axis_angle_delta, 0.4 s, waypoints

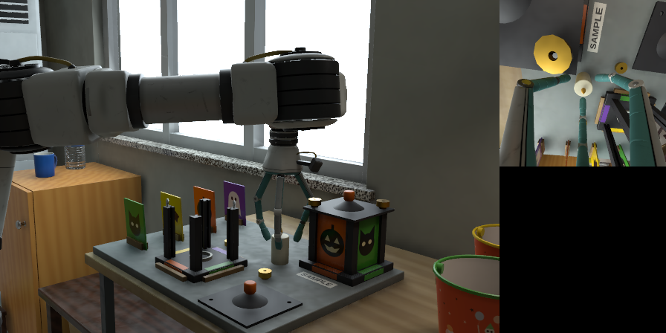R 564 -237 872, 0 0 -100, -90 43 0, 58, tips 0 -35 200, 30 18 200, -30 18 200. Base. Camera -244 -946 1224, 70 70 -18, 71 -71 1

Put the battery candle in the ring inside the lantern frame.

position: -0.1 0.0 0.1; rotation: -0.87 0.03 -0.49 0.4; gripper: 5.6; thumb: 0.0 0.0 0.0; index: 0.0 0.0 0.0; middle: 0.0 0.0 0.0
base: 0.0 0.1 0.0
